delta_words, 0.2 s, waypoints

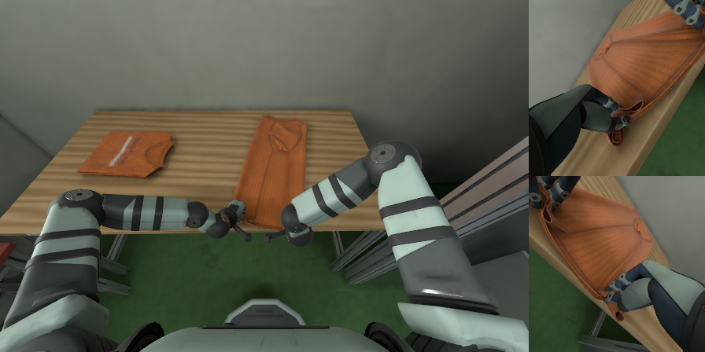R 84 665 298, 1 100 3, 3 -3 100, 0, tips 12 30 104, 18 39 104, 3 41 106, -11 39 102. L -85 673 332, 4 99 11, -25 12 -96, 1, tips 12 -30 105, 17 -43 106, 3 -43 106, -11 -39 103. Base. Head 0 52. Camera 688, 0 79 61, 100 0 0

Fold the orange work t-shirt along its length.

R up 2t506539477i496477486m501487492r500501500 L left 1 near 1 tipaway 0 close 1t507456473i498525486m501513492r500500500 B499500500 E501500
